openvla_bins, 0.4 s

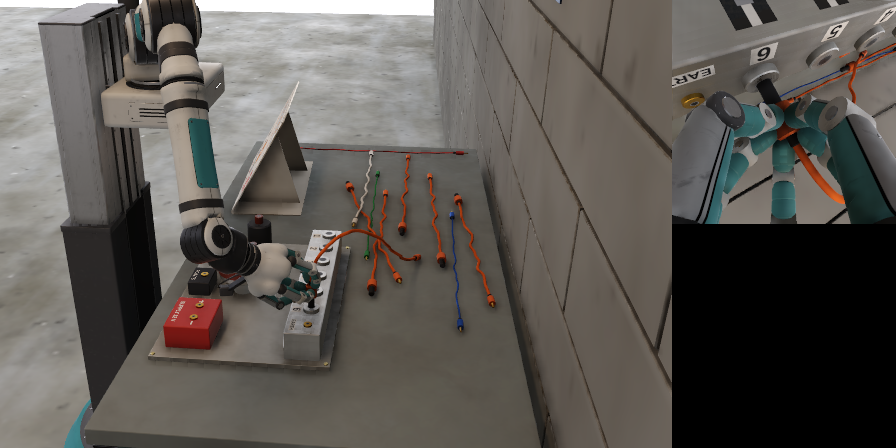R -58 122 1427, 64 37 67, 52 -85 -3, 18, tips 0 -14 144, 13 -4 146, 11 15 145, -11 15 145, -13 -4 146. Base. Camera 832, 0 -91 -42

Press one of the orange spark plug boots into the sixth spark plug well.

128 135 131 128 128 128 5 128 128 128 128 128 128 128 128 128 128 128 128 128 128 128 128 128 128
